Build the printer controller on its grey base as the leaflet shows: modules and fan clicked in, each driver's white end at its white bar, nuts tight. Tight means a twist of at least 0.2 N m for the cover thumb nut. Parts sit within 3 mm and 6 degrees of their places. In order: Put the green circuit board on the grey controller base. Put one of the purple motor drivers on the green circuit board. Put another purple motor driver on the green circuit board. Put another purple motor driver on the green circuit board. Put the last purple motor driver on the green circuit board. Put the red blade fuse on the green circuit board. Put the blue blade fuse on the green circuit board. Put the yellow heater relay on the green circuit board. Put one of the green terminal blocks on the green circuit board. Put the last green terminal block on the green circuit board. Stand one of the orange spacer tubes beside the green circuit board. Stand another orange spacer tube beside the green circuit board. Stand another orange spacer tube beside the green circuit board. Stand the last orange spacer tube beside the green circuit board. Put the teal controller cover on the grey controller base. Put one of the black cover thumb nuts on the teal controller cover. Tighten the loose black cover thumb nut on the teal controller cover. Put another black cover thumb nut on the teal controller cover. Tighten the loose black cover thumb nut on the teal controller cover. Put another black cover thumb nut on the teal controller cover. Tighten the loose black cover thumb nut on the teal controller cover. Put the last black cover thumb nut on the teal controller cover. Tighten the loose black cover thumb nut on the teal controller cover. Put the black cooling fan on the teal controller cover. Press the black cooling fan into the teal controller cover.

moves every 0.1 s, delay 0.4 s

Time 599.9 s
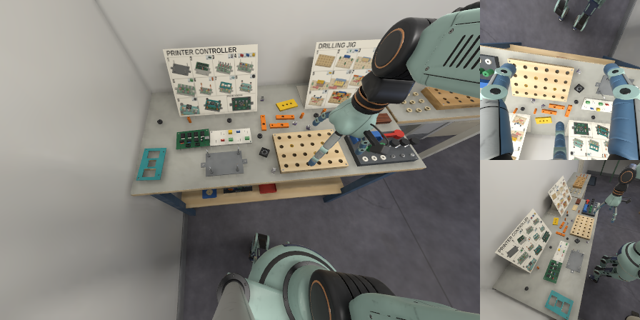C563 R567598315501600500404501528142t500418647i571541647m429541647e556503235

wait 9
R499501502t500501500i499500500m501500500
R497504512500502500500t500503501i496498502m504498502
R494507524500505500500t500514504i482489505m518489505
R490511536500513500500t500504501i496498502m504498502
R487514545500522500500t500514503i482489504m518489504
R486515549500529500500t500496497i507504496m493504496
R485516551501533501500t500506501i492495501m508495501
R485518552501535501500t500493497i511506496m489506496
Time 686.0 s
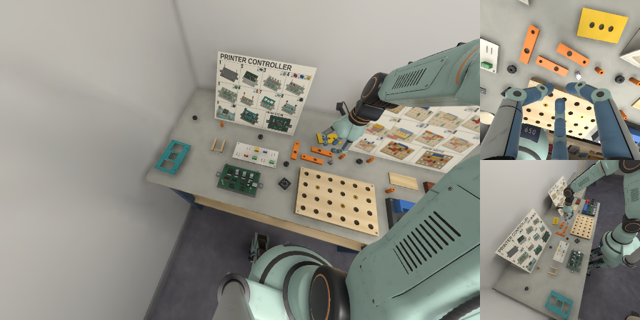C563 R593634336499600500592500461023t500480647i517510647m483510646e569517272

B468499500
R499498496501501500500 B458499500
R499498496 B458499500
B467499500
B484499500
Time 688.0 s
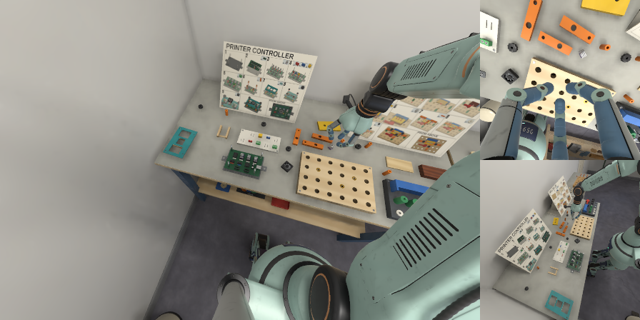C563 R599629342500600500592500460023t500480647i517510647m483510646e571518274

R503536503
R500526500500500499500
R499514499
hold
R500500500
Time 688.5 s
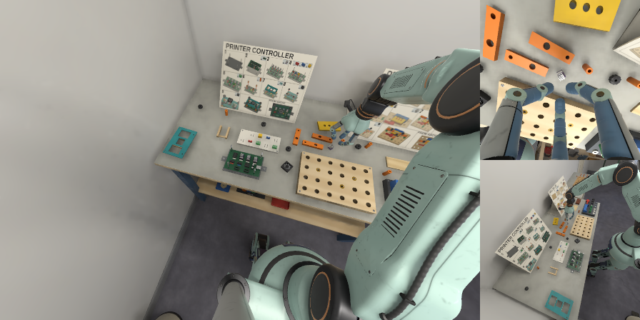C563 R612648352499600500592501460023t500480647i517510647m483510646e581534289

hold
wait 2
R501509500
R502517500
R502519501
R501516501
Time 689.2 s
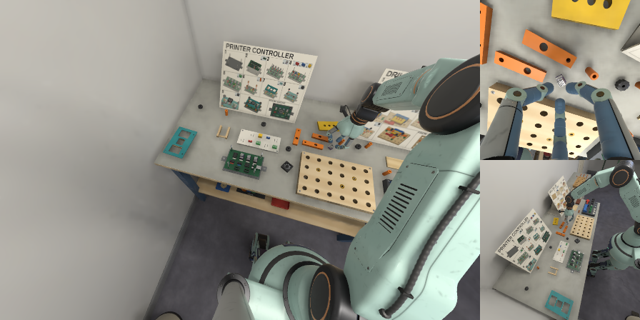C563 R612653352500600500592500460023t500480647i517510647m483510646e582537291

R500512500
R499509499
R500505499
hold
hold
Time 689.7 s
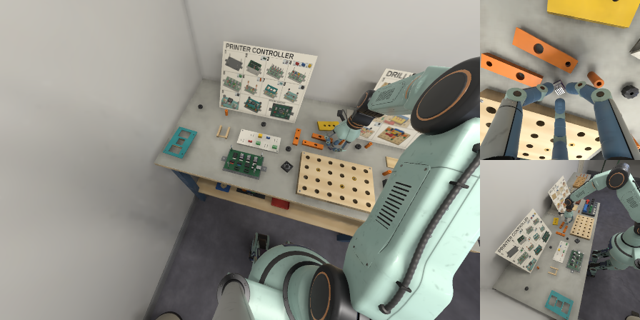C563 R612660353500600499592500460023t500480647i517510647m483510646e583541294

Rt500505500i496498500m504498500
hold
Rt500505500i496497500m504497500
Rt500505500i495497500m504497500
Rt500502499i497498498m503498498
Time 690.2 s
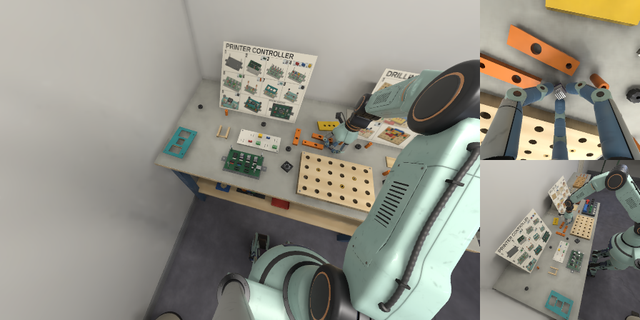C563 R612663352500600500592500460023t500480647i517510647m483510646e584542295

Rt500506497i492495495m508496495
Rt500505497i493496496
Ri493497496
Ri492496496m507496496
Rt500505497i491496495m508496496
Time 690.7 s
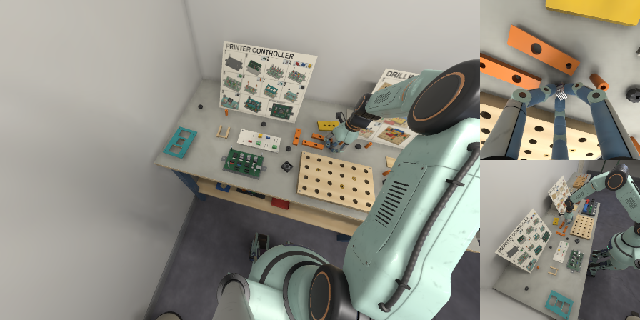C563 R612662353500600500592500460015t500485647i513508647m487508647e584542295

Rt500506497i490495495m510495495
Rt500507496i489495494
Rt500508497i488494494m512494494
R502496500t500508496i487494493m513494493
R506489498
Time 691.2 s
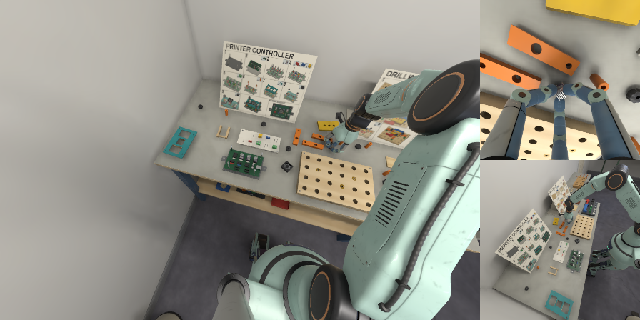C563 R612662352500600500592500460012t500486646i513507646m487506646e584542295

R514487494
R524492489
R531498487
R532500487
R527502489
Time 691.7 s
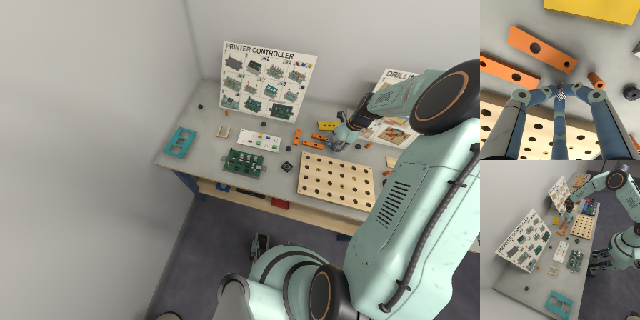C563 R614660352500600500592500460011t500487645i512507646m488506645e584541294

R519505492
R511507495
R505507498
R501508500
R499508500
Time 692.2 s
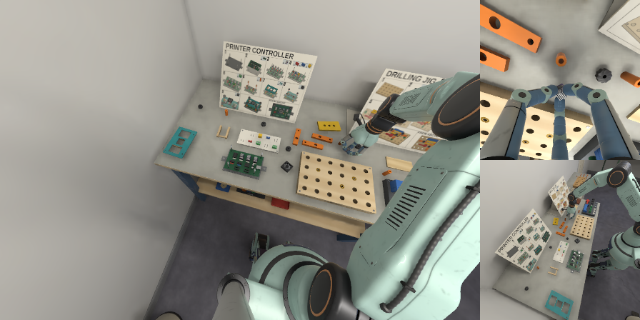C563 R628659346500600500592500460011t500487645i512507646m488506645e591541290

R499506500
R500503500i487493492
hold
hold
Rt500503499i493496497m506497497
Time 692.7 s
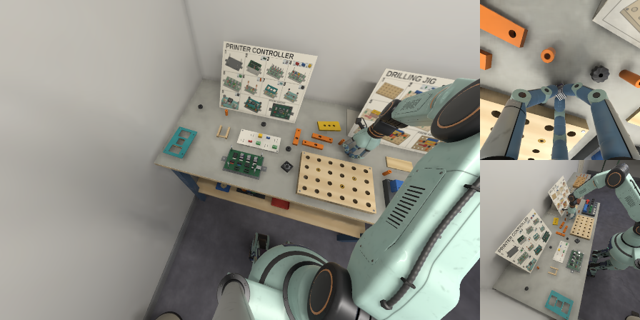C563 R631663344500600500592500460010t500488645i512507646m489506645e593544291

Rt500500501i500500501m501500500
Rt500498500i502501500m498501500
Rt500495500i503502500m496502500
Rt500492500i505503499m495503500
Rt500490502i505504500m494504501
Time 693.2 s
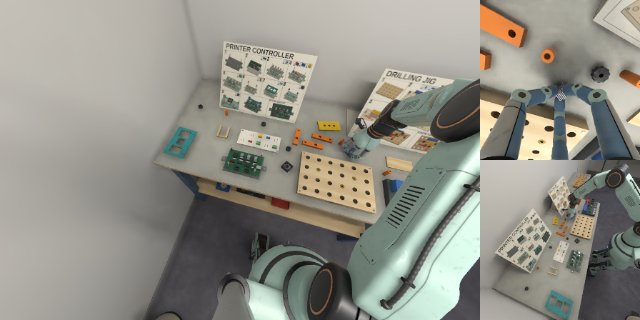C563 R631663345500600500592500460010t500488645i512507646m488506645e593544291

Rt500490503
Rt500493503i502501501m498502501
Rt500496501
Rt500501500
Rt500503499
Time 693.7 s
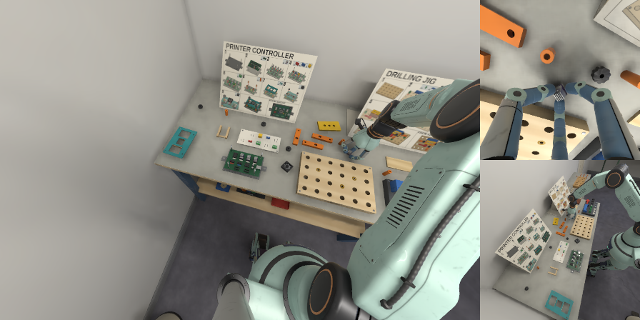C563 R631663344500600500592500460023t500481645i517510646m483509646e593544291

hold
hold
R500490500t500501500
R500481500501498500500i499500500
R500480500501486500500t500504499i495497498m505497498
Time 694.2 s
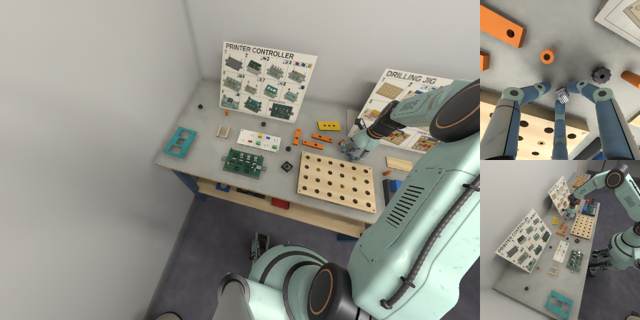C563 R631663344500600500592500460030t500476647i520511647m481511647e593544291

R500483500500473500500t500501500i499500500m501499500
R500486501500466500500t500504499i494497498m506497498
R500489502500467500500t500499500i501501500m499501500
R500494501500480500500t500500501i501500501m499501501
R500498501500493500500t500499501i502501501m498501501
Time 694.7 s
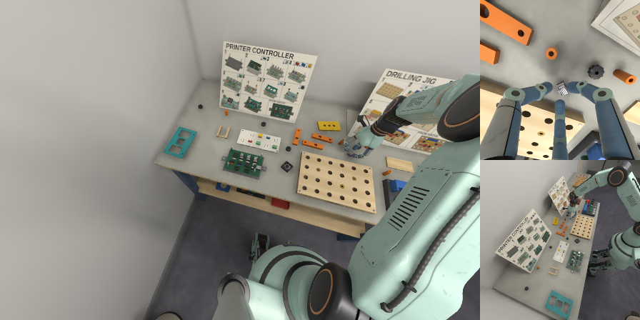C563 R631657344500600501595500469027t500478646i518510647m482511647e592540289

hold
hold
R503510498499499500500
R506518496499498500500
R505519497
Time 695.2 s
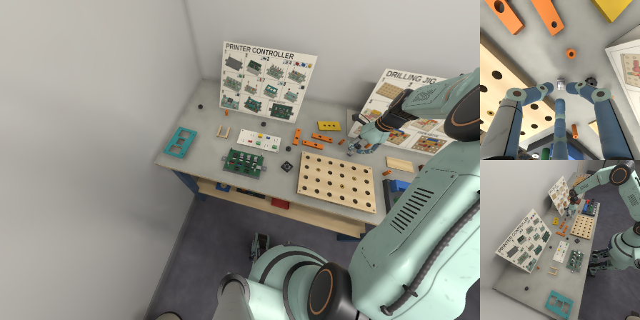C563 R631652345500600500599500512024t500480647i517510647m483510646e591538288

R502517499
R500513500
R500510500
R500505500
hold
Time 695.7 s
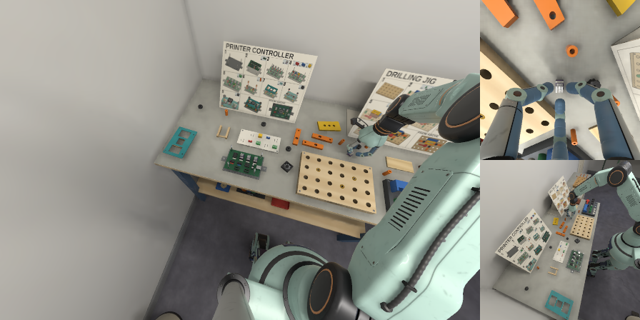C563 R633658344500600499599500514024t500480647i517510647m483510646e593542289

hold
Rt500506500i496498500m504498500
hold
Rt500506500i496498500m504497500
Rt500506500i496498500m504497500
Rt500501500i496497500m504497500
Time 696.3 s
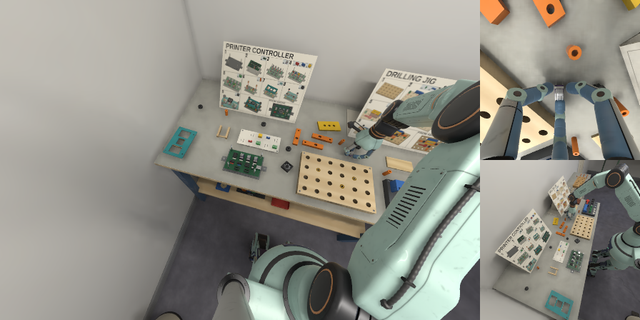C563 R633663344500600499599500514024t500480647i517510647m483510646e594544291

Rt500503499i498498499m502499499
Rt500506496i493495495m507496495
Rt500511494i488493492m512493492
Rt500512494i486492492m513493492
hold
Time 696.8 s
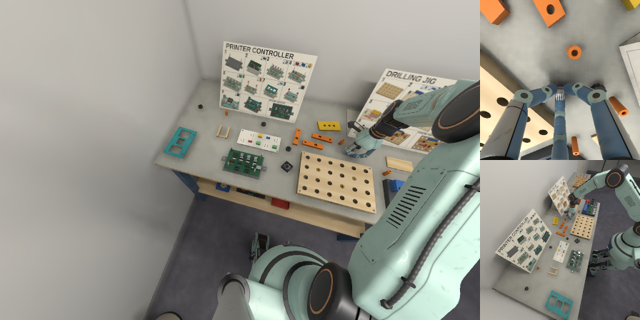C563 R633662344500600500599500514014t500486648i513508648m487507647e594544291

Rt500510495
Ri487491492
hold
R500497500
R500490500
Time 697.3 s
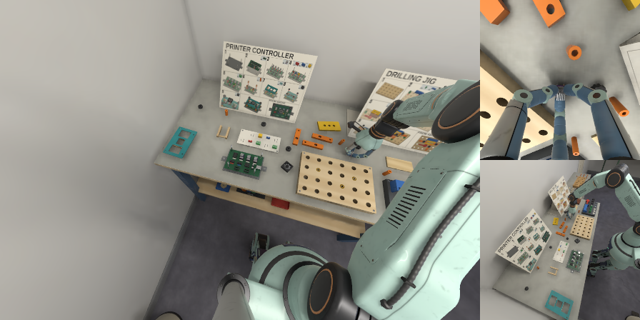C563 R633663344500600500599500514011t500488646i512508646m489506646e594544291

R500481500
R500472499
R495462500500497500500
R485455500500493500500
R471458499500488500500
R456473499500483500500
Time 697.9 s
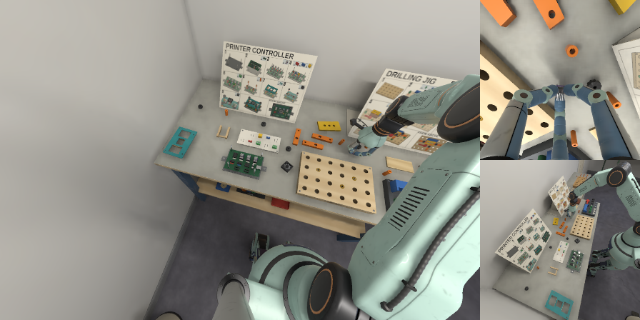C563 R633657344500600500599500514011t500488646i512508646m489506646e593542289

R446487499499479500500
R442495499499477501500
R441499499500475501500i487490492m512495494
R440500499500472501500
R441500499500471501500
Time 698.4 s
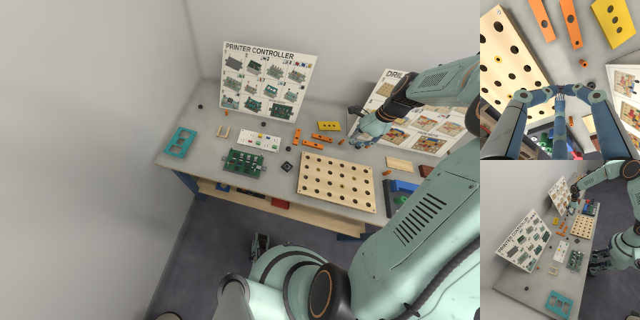C563 R618638344501600500594499535011t500488646i512508646m489506646e583528282

R440500499500469501500
R441500499500468500500
R440500498499468500500
R440500498499467501500
R441500499500468501500
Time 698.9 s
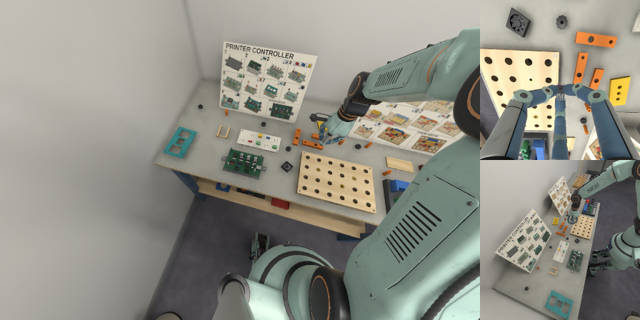C563 R586637344500600500565500576010t500488646i512508646m489507646e568521278

R441500499500468501500
R441500499500469501500
R441500499500470501500
R440500499500471501500
R441500499500472501500
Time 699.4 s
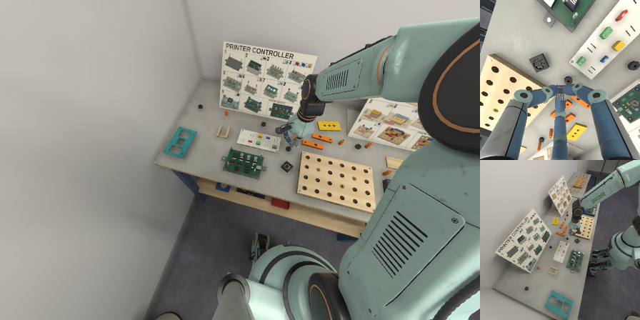C563 R553637343501600500509500600010t500488646i512508646m489507646e556518277

R441500499500474501500
R441500499500477501500
R444501498500481501500
R456506498500485501500
R474514499500489501500
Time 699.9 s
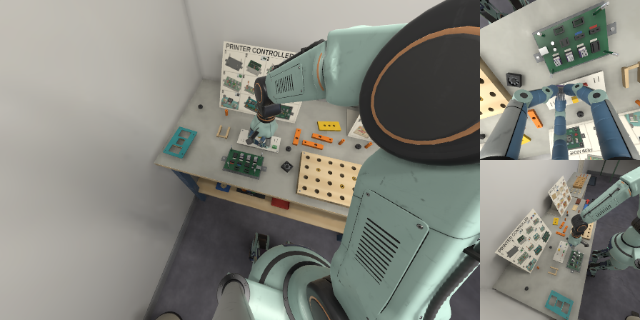C563 R521637343501600500455500589010t500488646i512508646m489507646e543520278

R488515500500494501500
R496508501
R500502500
R501500500500500500500
hold
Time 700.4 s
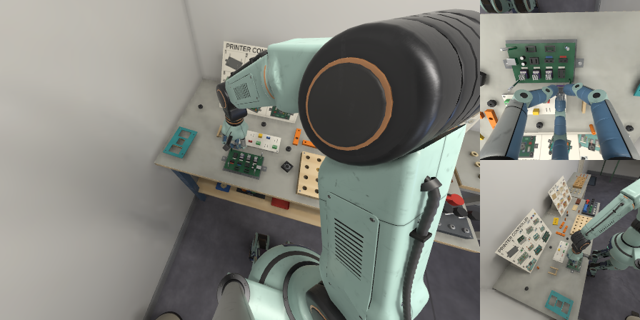C563 R498641343500600500431500572010t500488646i512508646m489507646e532525282

R500500500
R500506500
R500517500
R500524500501500500500
R500523500
R501519500
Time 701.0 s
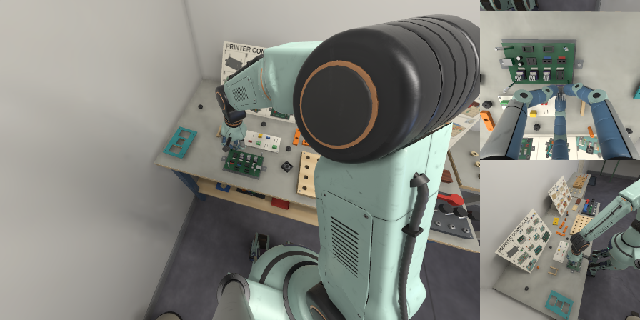C563 R498642343500600500430500572010t500488646i512508646m489507646e531526283

R501514500i486490491
R500509500
hold
hold
hold
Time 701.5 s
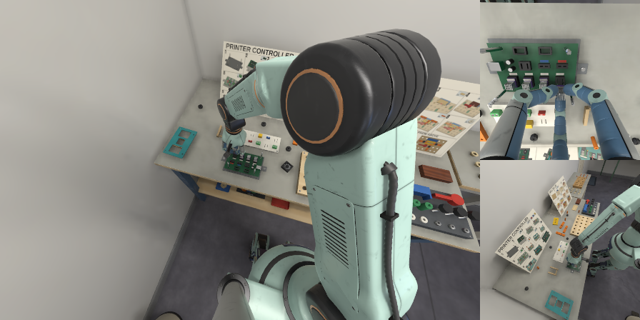C563 R498652343500600500430500572010t500488646i512508646m489507646e529530287

R500503499501499501500
R501506498501498502500
R501505498501498502500
R500503499
R500502501
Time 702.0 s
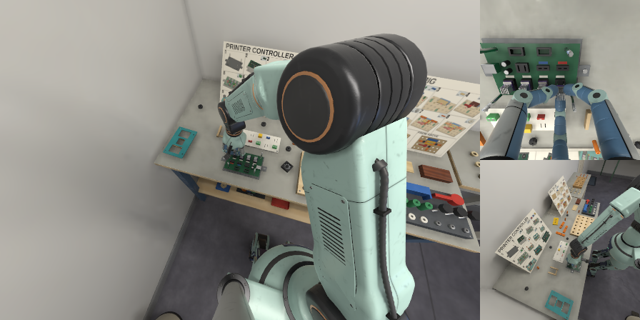C563 R498655343500600501430500572010t500488646i512508646m489507646e528531288

R500502501
R499501501
R498501501
R500501500
R503501499t501509496i486489491m510495495
